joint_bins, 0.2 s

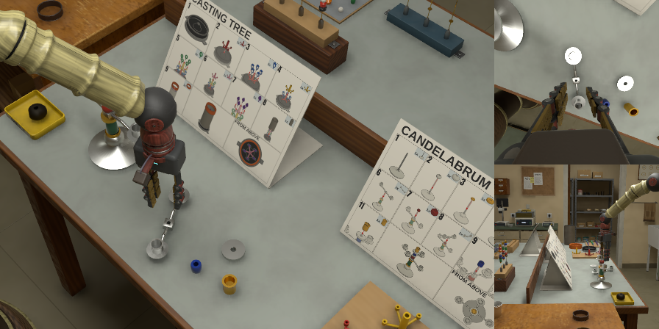R joints 32 30 29 72 0 49 -68, 601 -348 115, 0 1 -100, 58 -81 0, 42. Torso joints 245. Camera 201 -1184 1382, 37 50 -78, 81 -58 1

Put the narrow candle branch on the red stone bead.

128 134 131 127 129 120 118 80 128
